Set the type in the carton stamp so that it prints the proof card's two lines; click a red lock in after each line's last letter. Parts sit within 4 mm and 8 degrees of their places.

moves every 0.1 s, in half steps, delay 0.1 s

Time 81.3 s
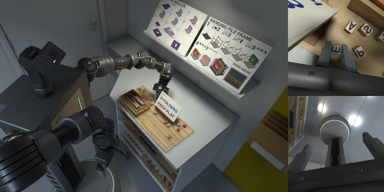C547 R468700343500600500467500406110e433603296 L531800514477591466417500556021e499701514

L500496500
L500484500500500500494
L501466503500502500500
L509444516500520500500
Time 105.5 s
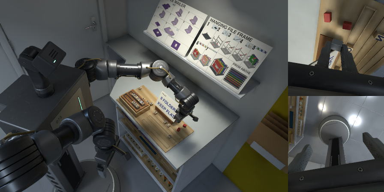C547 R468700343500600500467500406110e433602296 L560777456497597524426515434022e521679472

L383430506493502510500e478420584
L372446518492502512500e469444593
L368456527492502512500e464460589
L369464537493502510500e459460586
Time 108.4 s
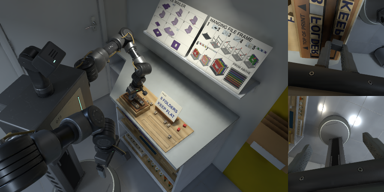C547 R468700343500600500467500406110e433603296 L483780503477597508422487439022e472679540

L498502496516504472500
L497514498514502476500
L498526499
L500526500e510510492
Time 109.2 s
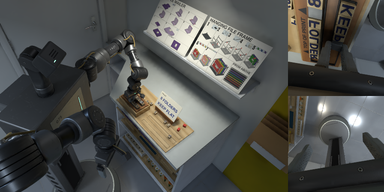C547 R468700343500600500467500406110e433602296 L483785503490598516420502439022e474681538

L502504494512500486500
L501506496513500485500
L499506497509500489500
L497504501504500493500
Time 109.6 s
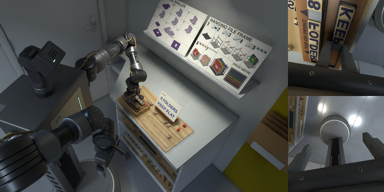C547 R468700343500600500467500406110e433602296 L483786502499597523421513440022e479683536

hold
hold
hold
hold
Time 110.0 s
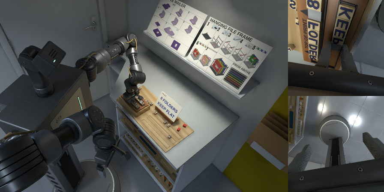C547 R468700343500600500467500406110e433602296 L483786502501597524421515440022e479683535

L501500498500500500510
L501500498500500500509
hold
hold
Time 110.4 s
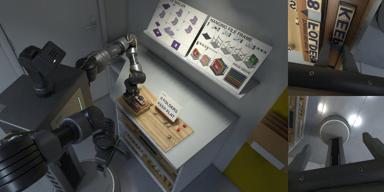C547 R468700343500600500467500406110e433602296 L483786502501597524421515440032e479683535

L500490500
L500476500500502500500
L509466504487506494500
L528464509468514486500
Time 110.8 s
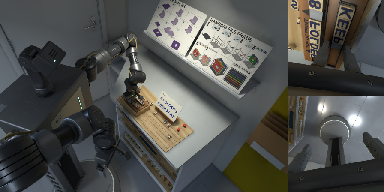C547 R468700343500600500467500406110e433602296 L483783502501597523421515441031e475681538

L545462518451520479491
L570474528439524473500
L590490534431526470489
L602516535431524470500
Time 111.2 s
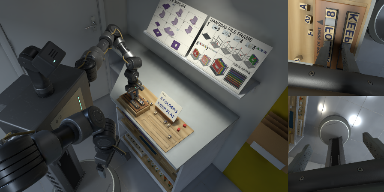C547 R468700344500600500467500406110e433602296 L494778506515598488415506448020e442678549

L601534532433520474500
L579552529452514482500e577506486
L552558523472510488500e593504480
L519548511e572504483
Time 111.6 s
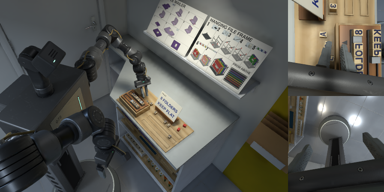C547 R469700343500600500466500406110e433603296 L511785512523583449409500458020e453680547

L506528502
L498510499
L500504500
hold
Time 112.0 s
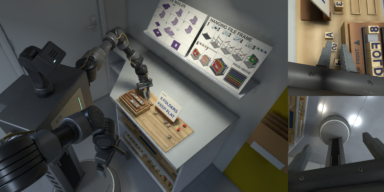C547 R468700343500600500467500406110e433602296 L513790512524581447409500459020e457680546

hold
hold
L498500499498500499500
hold
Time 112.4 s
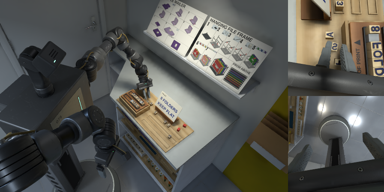C547 R468700343500600500467500406110e433603296 L513790513524581447409500459020e458680546

L498504499
L501512498500498500500
L500518500
L500522500
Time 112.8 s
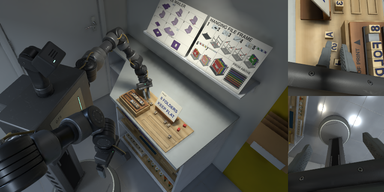C547 R468700343500600500467500406110e433603296 L513792512525581446409500458020e460681545

L500518500
L501514498
L500516500
L500524500
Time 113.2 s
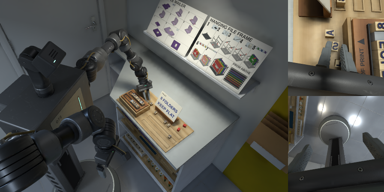C547 R468700343500600500467500406110e433603296 L513795512525581446409500458020e463682543

L498524499
L498520499e511514491
L500512500
hold
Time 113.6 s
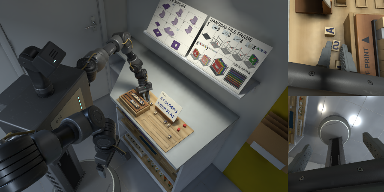C547 R468700343500600500467500406110e433603296 L513800512525581446409500458020e467685542

hold
hold
L500500500500500500491
L500500500
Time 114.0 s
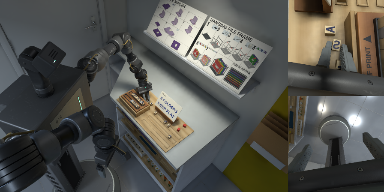C547 R468700343500600500467500406110e433603296 L513800512525581447409500458020e467685542

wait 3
L500500500500500500495
hold
hold
L500488500500496500500
L499474504500488500500
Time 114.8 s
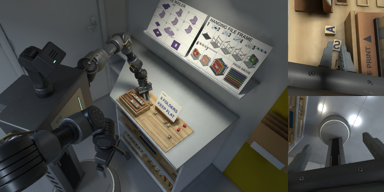C547 R468700343500600500467500406110e433603296 L513800512525581446409500458015e466685542

L501456520500470500500
L502450537500452500500e440462525
L502472552500440500500e460470517
L501504556500438500500e494490506
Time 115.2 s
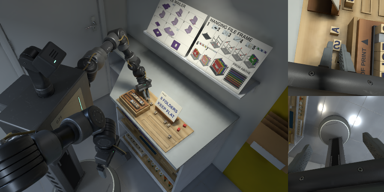C547 R468700343500600500467500406110e433602296 L513792517537581454422500437015e456678546

L504536544500454500500
L505546528500474500500
L504538512501490498500
L499522504
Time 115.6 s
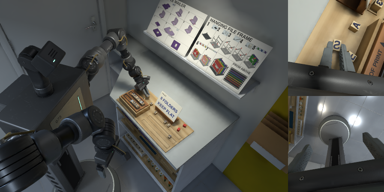C547 R468700343500600500467500406110e433602296 L514798525548581466442499419015e461682544

L497508501
L498502499500500500500
hold
hold
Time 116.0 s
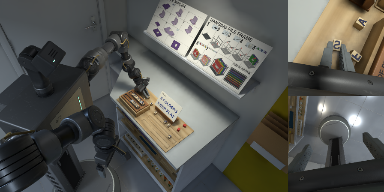C547 R468700343500600500467500406110e433602296 L514800525548581466443500418015e462683544

L500500500500500500510
hold
hold
hold
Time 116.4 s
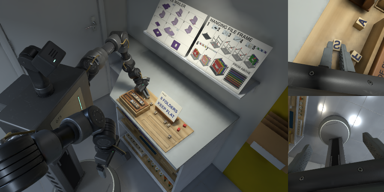C547 R468700343500600500467500406110e433602296 L514800525548581466443500418023e462683544

L498496499
L498484499
L500466500502502501500
L502442501502510504500
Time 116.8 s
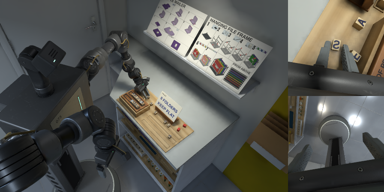C547 R468700343500600500467500406110e433602296 L514798525548581466443500418025e460681545

L500430500506524509500
L501450498514552514500
L501482498523578520503
L504504498529592522500
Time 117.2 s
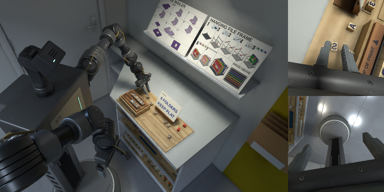C547 R468700343500600500467500406110e433602296 L514788525534586462425501434025e455675547

L506512499534592518506
L503512499537592513500
L501512498539594507500
L501512498539594500500
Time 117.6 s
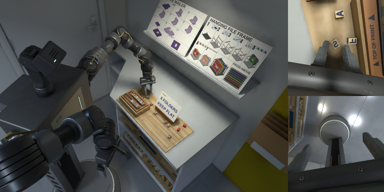C547 R469700343500600500467500406110e433602296 L514790525503596473400501492031e466680542

L503516499537588496500
L502516501529574493500
L503514499523560491500
L500510500514538493500
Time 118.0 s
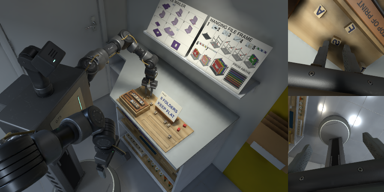C547 R468700343500600500467500406110e433602296 L515792525498600495411500547031e471683540

L500506500507518497500
L499504502
hold
hold
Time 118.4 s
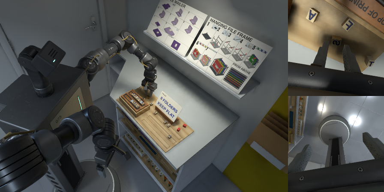C547 R468700343500600500467500406110e433602296 L515794526499600500418500558031e471683540

hold
hold
L498516499
L498532499501498498500
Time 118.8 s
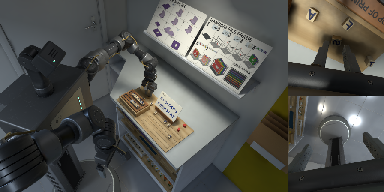C547 R468700343500600500467500406110e433602296 L515794526500600500418500557031e471684540

L498536499
L500528500
L500516500
L500508500500500500486
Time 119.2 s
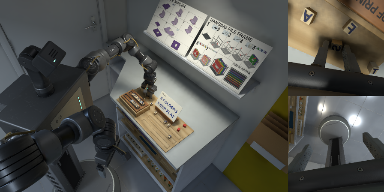C547 R468700343500600500467500406110e433602296 L515801526500600500418500557031e473687538

hold
hold
hold
L500498500
L498486499500494500495
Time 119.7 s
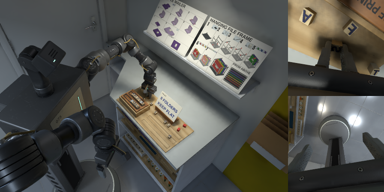C547 R468700343500600500467500406110e433602296 L515801526500600500418500557021e474687538

L494468498500486500500
L481442497501466503500
L463424497503444507500
L447424493502428508500
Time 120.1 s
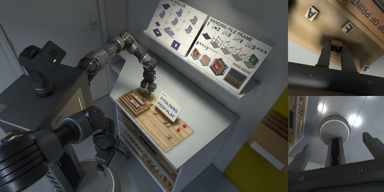C547 R468700343500600500467500406110e433602296 L511791525498600501407498537021e469682541

L433436491502420508500
L422452491501416510500
L419462491498416511500
L417472490496416509500e442472519
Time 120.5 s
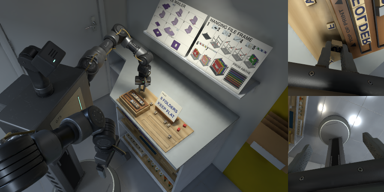C547 R468700343500600500467500406110e433602296 L497780524492600499402492482021e458674546

L420482490496422509500e441478516
L432494490496436507500
L447504493497456505500
L469512496499478502500
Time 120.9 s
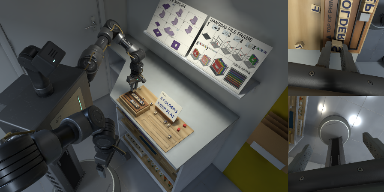C547 R468700343500600500467500406110e433602296 L483778522490599493420487442021e448670548

L489512498
L500508500
L502504501500500500500
hold
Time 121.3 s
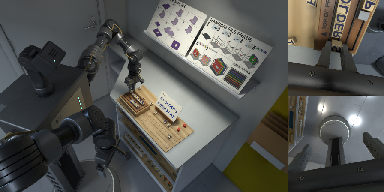C547 R468700343500600500467500406110e433602296 L482780522490599492422487439021e448670548

hold
hold
L501514498
L499528497
L499528497
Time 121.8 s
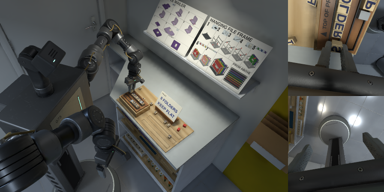C547 R468700343500600500467500406110e433602296 L482782522490599492422487439021e450671548

L503516499
L504508501
L504504501
L502504497504498493500
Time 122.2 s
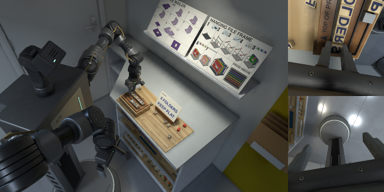C547 R468700343500600500467500406110e433602296 L482785522490599492422487439021e452672548

L502504494512498486500
L501506496513500485500
L498504499511500488500
L498504499504500493500
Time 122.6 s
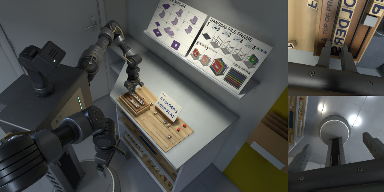C547 R468700343500600500467500406110e433602296 L483786521498600499421497438021e450672548

hold
hold
hold
L498498499500500500510
hold
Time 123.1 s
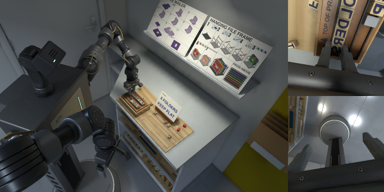C547 R468700343500600500467500406110e433602296 L483787521500600500421500438021e450671548

hold
hold
L500500500
hold
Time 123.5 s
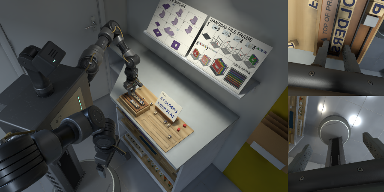C547 R468700343500600500467500406110e433602296 L482787521500600500421500438031e450671548

L500492500500502500500
L500478500
L506464499500524500500
L518458498500558500500
L531462497500588500500
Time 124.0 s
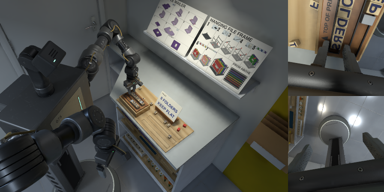C547 R468700343500600500467500406110e433602296 L483782521500600500415500447031e448669548

L541474496500602500500
L545486497500604500496
L549494495500604500500
L552502494500604500495
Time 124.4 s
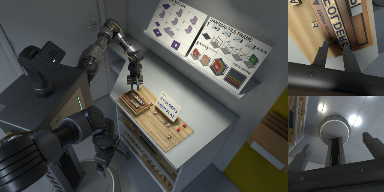C547 R468700343500600500467500406110e433602296 L491777520500600500401500512029e452670547

L552510494500604500500
L554524495500602500500
L553538497501594498500
L543554497501570498500
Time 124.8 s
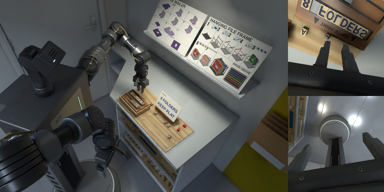C547 R468700343500600500467500406110e433602296 L502780519499600500432500574026e461676545

L523568498500538500500
L508562498
L500542500
L500518500
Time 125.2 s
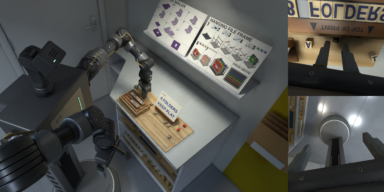C547 R468700343500600500467500406110e433602296 L506792519499600500452500588026e467682542

hold
hold
hold
L499516502
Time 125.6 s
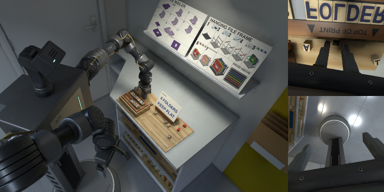C547 R468700343500600500467500406110e433602296 L506794519500600500452500588026e468682542

L499532502501498498500
L499538502
L500528500
L501516498
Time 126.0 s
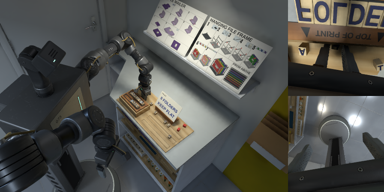C547 R468700343500600500467500406110e433602296 L506800519500600500451500587026e470685540

L500506500500500500485
hold
L498500499
hold
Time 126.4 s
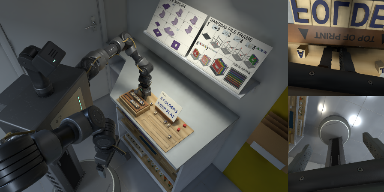C547 R468700343500600500467500406110e433602296 L506801519500600500451500587015e470686540

L500498500
L500484500500500500495
L500464500
L500426500500492500500
L498392499500482500500
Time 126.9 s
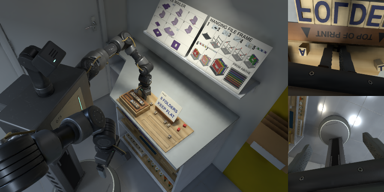C547 R468700343500600500467500406110e433602296 L506796519500600500451500587015e468682542

L494376498501460498500
Re500500500 L489382495502440497500e451464520
L484394492504420498500
L482408491504410498500
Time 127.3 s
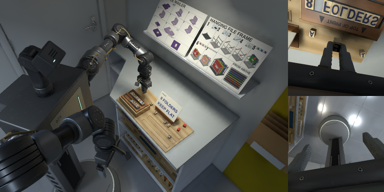C547 R468700343500600500467500406110e433602296 L505773518502600502427501569015e458674546

L477422492506404499500
L473434489507402500500
Re500500500 L470446487507400500500e503478499
L470456487506398502500e509470494
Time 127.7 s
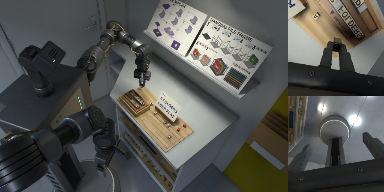C547 R468700343500600500467500406110e433602296 L500758517501600507400500510015e455670547

L468468486505398503500e512466493
L470474484505396503500e512468493
L467484485507396504500e512468493
L466490487506396506500e511460491
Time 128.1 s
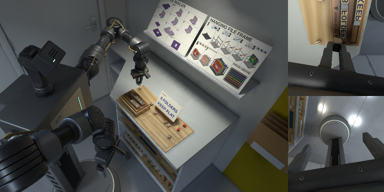C547 R468700343500600500467500406110e433602296 L494751514494599509418500443015e457664545

L466498487503396507500e508444488
L467504485503398507500e507434486
L467514485501398506500e501450488
L465524484500396507500e494472494
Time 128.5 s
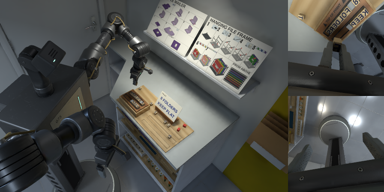C547 R468700343500600500467500406110e433602296 L487751511484599504475500403015e458653543

L466538487498398506500
L465554488498402506500
L469574489497416505500
L472590488498432503500
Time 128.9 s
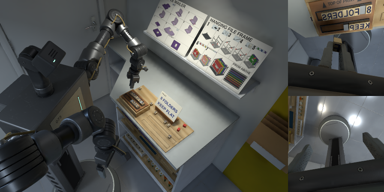C547 R468700343500600500467500406110e433602296 L480760509481598492541500409015e456653544

L481592492499460502500
L489580495
L497554498500498500500
L498528499
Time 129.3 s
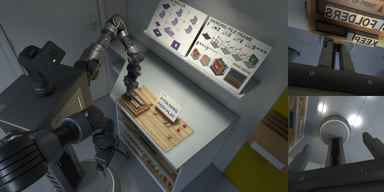C547 R468700343500600500467500406110e433602296 L477777507483597486562500422015e460663544

L500510500
hold
hold
hold
